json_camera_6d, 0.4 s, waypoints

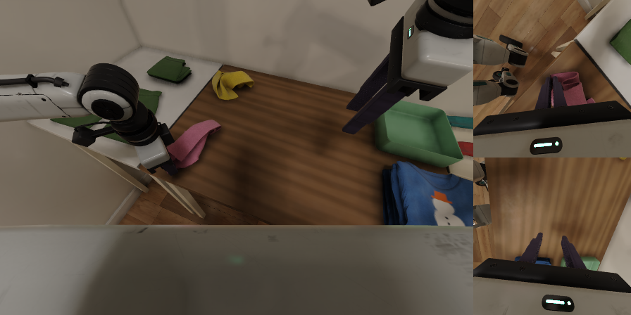R 241 -85 325, 6 38 92, 38 -87 33, 50. L -187 32 455, -3 48 87, -51 -76 40, 6. Base. Head 0 58. Camera 420, 0 -53 -85
{"right": {"position": [0.241, -0.085, 0.325], "rotation": [-0.924, -0.326, 0.198, 0.376, -0.866, 0.329], "gripper": 0.050}, "left": {"position": [-0.187, 0.032, 0.455], "rotation": [-0.862, 0.431, -0.267, -0.506, -0.762, 0.404], "gripper": 0.006}, "base": [0.000, 0.000, 0.000], "head": [0.002, 1.018]}

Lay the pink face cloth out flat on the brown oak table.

{"right": {"position": [0.241, -0.086, 0.325], "rotation": [-0.924, -0.326, 0.199, 0.376, -0.866, 0.330], "gripper": 0.050}, "left": {"position": [-0.188, 0.034, 0.458], "rotation": [-0.860, 0.434, -0.269, -0.510, -0.759, 0.405], "gripper": 0.000}, "base": [0.000, 0.000, 0.000], "head": [0.002, 1.018]}
